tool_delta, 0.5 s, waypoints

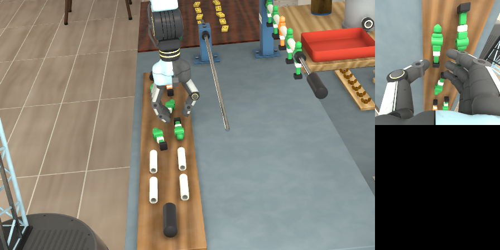R -102 811 1593, 0 100 0, -100 0 -10, 37, tips 0 -31 176, 30 29 178, 0 29 178, -30 29 178. Camera 873, -4 48 88, 100 8 0

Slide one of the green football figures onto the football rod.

R500500526500500500479t500511497i500493499m500494499r500493499
